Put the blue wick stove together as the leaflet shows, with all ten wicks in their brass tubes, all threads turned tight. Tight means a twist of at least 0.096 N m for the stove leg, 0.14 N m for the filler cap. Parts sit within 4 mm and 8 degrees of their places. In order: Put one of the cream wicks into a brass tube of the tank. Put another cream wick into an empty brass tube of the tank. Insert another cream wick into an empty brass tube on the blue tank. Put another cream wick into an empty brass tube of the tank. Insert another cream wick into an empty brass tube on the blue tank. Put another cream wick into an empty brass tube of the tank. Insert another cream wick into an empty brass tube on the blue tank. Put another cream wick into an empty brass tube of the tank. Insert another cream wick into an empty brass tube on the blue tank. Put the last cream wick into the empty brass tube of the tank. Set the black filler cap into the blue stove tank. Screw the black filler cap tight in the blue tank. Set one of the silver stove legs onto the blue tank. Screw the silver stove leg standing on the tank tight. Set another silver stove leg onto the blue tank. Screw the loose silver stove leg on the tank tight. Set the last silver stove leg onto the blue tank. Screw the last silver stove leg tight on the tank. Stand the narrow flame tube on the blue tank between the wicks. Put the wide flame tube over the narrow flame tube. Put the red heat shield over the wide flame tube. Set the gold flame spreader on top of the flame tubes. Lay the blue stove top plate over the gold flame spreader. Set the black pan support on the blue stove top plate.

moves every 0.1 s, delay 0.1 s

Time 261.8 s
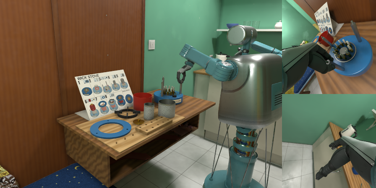C516 R723561716500600500488500599096t515488623i521606624m504606625e778539647 L583589651499600497589503546010t516467624i521443625m504443625e580526599

L501500500500553500500
L501500500500554500500
L501500499500554500500t500488496e467493464
L501500499500554499500m501505498
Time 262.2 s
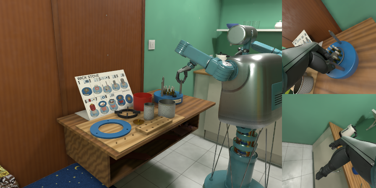C516 R723561716500600500488500599096t515488623i521606624m504606625e778539647 L583589651497600499596503473010t516467624i522443625m504443625e569520588

L501500499500554499500i499507498e469502460
L501500499500554499500
L501500498500553500500
L500501498500552500500e482508469
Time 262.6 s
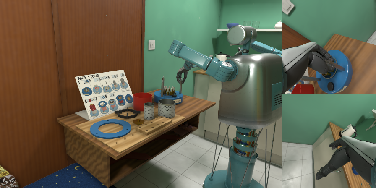C516 R723561716500600500488500599096t515488623i521606624m504606625e778539647 L584589650497600501548502412010t516467624i522443625m504442626e555520571

L500500498500546499500
L500500499500540499500
L500500500500537499500
L499500499500537500500e492530501
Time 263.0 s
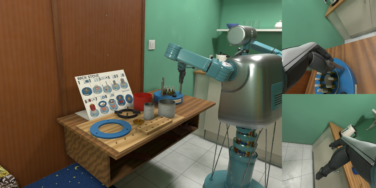C516 R723561716500600500488500599096t515488623i521606624m504606625e778539647 L584589650498600503482502402010t516467624i522443626m504442626e549524561

L499500499500538500500
L499500499500541500500
L499500499500547500500
L499500499500552500500
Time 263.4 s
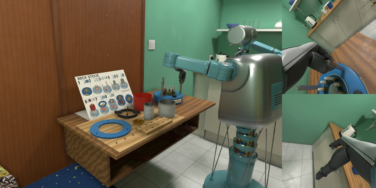C516 R723561716500600500488500599096t515488623i521606624m504606625e778539647 L584589650501600503432502426010t516467624i522443626m504442626e547537564

L499500499500554500500e522512543
L499500500501555500500
L498500500501555501500
L498500500500553501500t500492498i499505498m500505498
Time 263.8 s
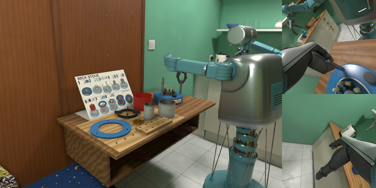C516 R723561716500600500488500599096t515488623i521606624m504606625e778539647 L583589649503600502400504495010t516467624i522443626m504442626e556544581

L499500500500543501500t500498499i500502499m500501499e543495541
L499500500500530501500t500501500i500499500m500499500
L499500500500516502500i500498500m500498500
Lt499501500i500498500m500497500
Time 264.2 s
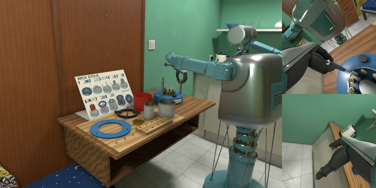C516 R723561716500600500488500599096t515488623i521606624m504606625e778539647 L583589649505600500416504554012t516469624i522442625m504442625e572544597

Lt499501500i500497500m500497500
Lt499506500i500492500m500492500
Lt499511500i500488500m500489500
Lt499508500i500491500
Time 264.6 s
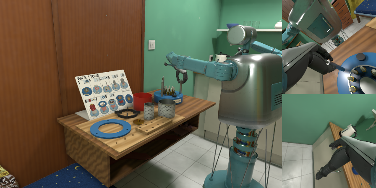C516 R723561716500600500488500599096t515488623i521606624m504606625e778539647 L583589649504600500419503558019t516471624i522438625m504437626e574543599

Lt500503500m500496500
Lt500499500
hold
L499500500i499500500
hold
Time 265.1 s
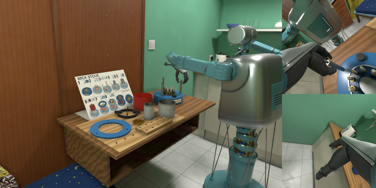C516 R723561716500600500488500599096t515488623i521606624m504606625e778539647 L583589649503600500419503558034t515478624i522429625m504429626e574543599

hold
L500500500500498500500
L501500500500489501500
L501500500501477502500
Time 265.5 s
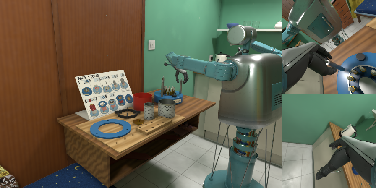C516 R723561716500600500488500599096t515488623i521606624m504606625e778539647 L583589649503600500417503556033t515477624i521429625m504429626e574543598

L501500500501462503500
L501500499501450504500e456495454
L502500500500444504500
L503500500500443504500e470487456
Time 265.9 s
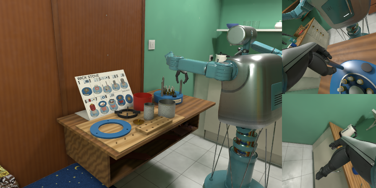C516 R723561716500600500488500599096t515488623i521606624m504606625e778539647 L583589649496600501400496500033t515477624i521429625m504429626e559543585

L502500501499444504500
L501499502498446503500e488476471
L501500503498448502500e497468482
L501500503497450502500
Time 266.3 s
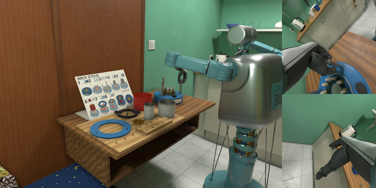C516 R723561716500600500488500599096t515488623i521606624m504606625e778539647 L584590650492599493431490428033t515477624i521429625m504429626e550535570

L500500502497451501500e511462498
L499500502497451500500
L499500502496450500500
L498500502496447499500e523474517
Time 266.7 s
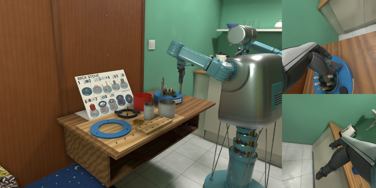C516 R723561716500600500488500599096t515488623i521606624m504606625e778539647 L584590650498599485496485401033t515477624i521429625m504429626e554520569

L498500501496444498500
L497500501496443497500e526483522
L497500501497444497500
L497500500497444497500
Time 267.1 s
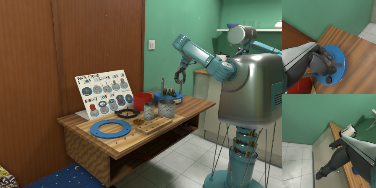C516 R723561716500600500488500599096t515488623i521606624m504606625e778539647 L583590651515598484568478430033t515477624i521429625m504429626e564511577

L497500498498444496500e512507519
L498500497499444495500e502517515
L498500497500444495500e497522512
L499501496501444496500e497522511
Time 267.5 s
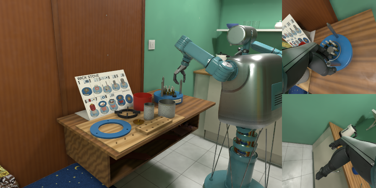C516 R723561716500600500488500599096t515488623i521606624m504606625e778539647 L583589650529596500596471502033t515477624i521429625m504429626e569513584

L500501496502444496500t500496500i500505500m500505500
L501501496503444496500t500495500
L501500497503449497500i500505500m500506500
L502501497501463498500t500496500i500505500m500506500e512487504
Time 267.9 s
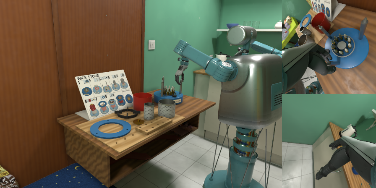C516 R723561716500600500488500599096t515488623i521606624m504606625e778539647 L582590650524593526563465569025t515474624i521434625m504434626e568520588

L502501498501474499500t500496500i500505500m500506500e528466504
L500499500501484500500t500496500i500506500m500506500e528468502
L499498500501493500500t500496500i500506500m500506500
Lt500501500i500501500m500506500
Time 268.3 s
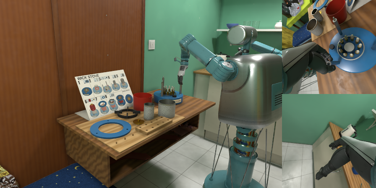C516 R723561716500600500488500599096t515488623i521606624m504606625e778539647 L583590650514593534535463586016t515470625i521439626m504440626e577511589

L499500500t500496499i500503499m500502499
Lt501490497i500506497m501503497
Lt501486496i500507497m501503497
Lt501490497i500505498
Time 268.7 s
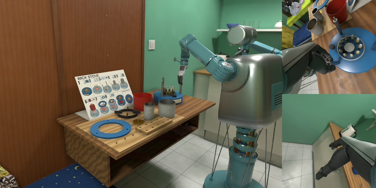C516 R723561716500600500488500599096t515488623i521606624m504606625e778539647 L583590649515593535535463586014t515470624i521441625m504441626e577510589

L498500500500508500500t501490497i499506498m500505497e494503497
L498500501500520500500t501489497i499507498m500506498e488508496
L497500502500535500500t501487497m500506498e479516493
L497500503501547500500
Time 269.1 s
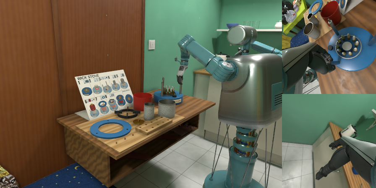C516 R723561716500600500488500599096t515488623i521606624m504606625e778539647 L583590650521593531551463577014t515469624i521441625m504441626e575512589

L497500504501554500500
L498500505501556500500t501487496
L499500505500556500500
L500500505500556500500
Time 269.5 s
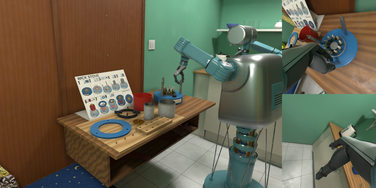C516 R723561716500600500488500599096t515488623i521606624m504606625e778539647 L582590650537593507591463518013t516469624i521441625m503441626e568516585

L501500504501556499500e487506489
L502500504501556499500e487507489
L503499503500557499500e488508490
L504499503500557499500
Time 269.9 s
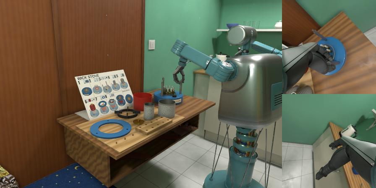C516 R723561716500600500488500599096t515488623i521606624m504606625e778539647 L583590651530593478575463446013t516469624i521441625m503441626e563519581

L504500502500556499500t499489497m501504498
L504500501500556499500t498491497i500506498
L504500500500556499500t498490497e495514501
L504500499500556500500
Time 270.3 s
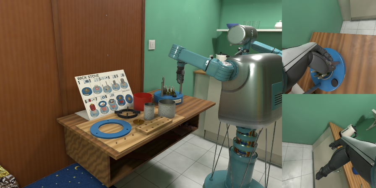C516 R723561716500600500488500599096t515488623i521606624m504606625e778539647 L584590651504593463511462408014t516470624i521441625m504441626e558525579

L504499498500557500500t499488497
L503499497499557500500i499506498
L503500496499557500500t499487496i499507497m500505497e504511509
L502500496499556500500i499508497
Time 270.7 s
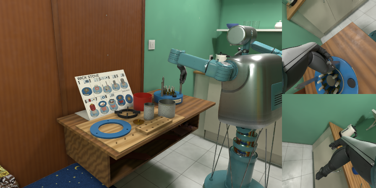C516 R723561716500600500488500599096t515488623i521606624m504606625e778539647 L584590650475593472440463430014t516469624i521440625m504441626e557532581

L501500496500556500500
L500500495500557500500t499489497
L499499495499557500500e509505512
L499499496499557501500e510500511
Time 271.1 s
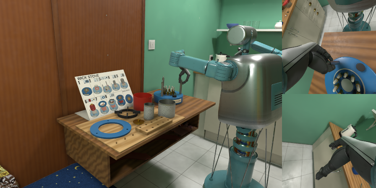C516 R723561716500600500488500599096t515488623i521606624m504606625e778539647 L584590650463593499407463497013t516468624i521440625m503440625e559537584

L498500496500556501500e509496509
L497500497500556501500e508497508
L496499497500556500500
L495499498500557500500e503499503
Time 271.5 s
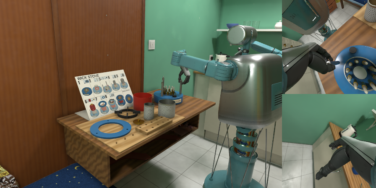C516 R723561716500600500488500599096t515488623i521606624m504606625e778539647 L583590649474593527435463566013t515469624i521441625m503441625e563536588

L495499499500557501500e503496502
L495499500501556501500t499490497i500507498m501506498e501496501
L496499500500548500500t500495499i500503499m501503499e499497498
L497499500500536500500t501500500i500499500m500500499e498497497
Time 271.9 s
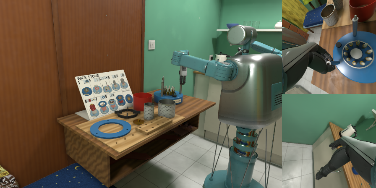C516 R723561716500600500488500599096t515488623i521606624m504606625e778539647 L583590649502593537504463593014t515469624i521441625m503440625e564536589

L498499500500522501500t500501500m500499500
L499500500t500501500i500498500m500498500
L500500500t500502499i500497500m500497500
Lt500503499i500496500m500495500
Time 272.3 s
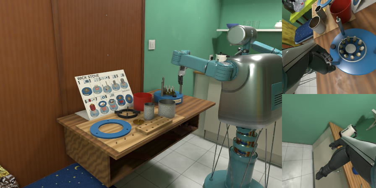C516 R723561716500600500488500599096t515488623i521606624m504606625e778539647 L582590649511593535528463589018t515471625i521439625m504439625e564535589

Lt500508500i500492500m500491500
Lt500506500i500493500
Lt500503500i500495500
hold
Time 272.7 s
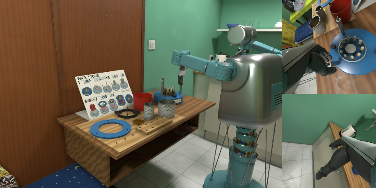C516 R723561716500600500488500599096t515488623i521606624m504606625e778539647 L582590649511593535528463589032t515478624i521431625m504430625e564535589

Li500499500
L501500500
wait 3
L501500500501489500500
L502500499501475500500
L503500499500460499500
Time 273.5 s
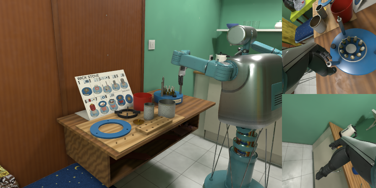C516 R723561716500600500488500599096t515488623i521606624m504606625e778539647 L583590649509593536523463590033t515478624i521430625m504430625e564535589

L504500500500449499500e502500503
L504500501500444500500
L504499501500443500500
L504500501499442500500e496502496
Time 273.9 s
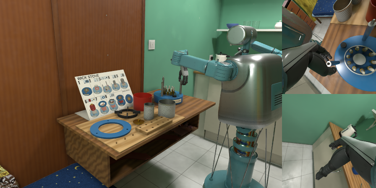C516 R723561716500600500488500599096t515488623i521606624m504606625e778539647 L583590649484593534461462584033t515478624i521430625m504430625e564536589

L503500502499442500500e495498494
L502500504500443500500
L502500504500443500500e492496489
L501501504500443500500e492494489
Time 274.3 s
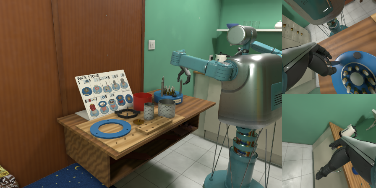C516 R723561716500600500488500599096t515488623i521606624m504606625e778539647 L584590650464593510411462526033t515478624i521430625m504430625e562536587

L500500504500443500500e492491487
L499499504500443500500e493490488
L499500504500442500500e495487489
L498500504500442500500e497485490
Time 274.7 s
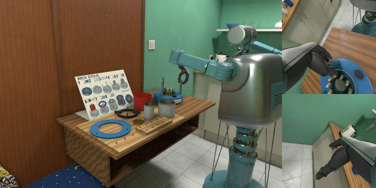C516 R723561716500600500488500599096t515488623i521606624m504606625e778539647 L584590650468592480421462451033t515478624i521430625m504430625e559532583

L497500503501443500500e498483490
L497500502501443500500
L496500501500442499500
L495499501500442499500e506481497
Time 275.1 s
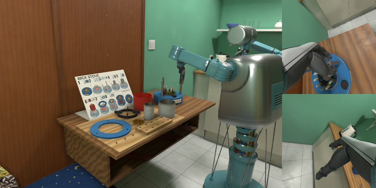C516 R723561716500600500488500599096t515488623i521606624m504606625e778539647 L584590651493593463484462409033t515478624i521430625m504430625e558526579

L496500499500443500500e509481501
L496500499500443501500e512482504
L497501498500442500500e512486506
L497500498500442500500
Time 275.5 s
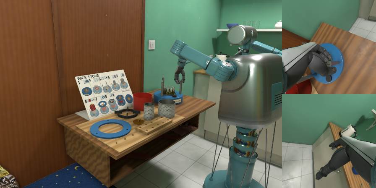C516 R723561716500600500488500599096t515488623i521606624m504606625e778539647 L583590651523593470557462427033t515478624i521430625m504430625e562518580

L497499497500442500500e515488509
L498500496500442500500
L499500496500443501500t500498500i500502500m501502500
L500500496500443501500t500496500i500504500m501505500e507505511
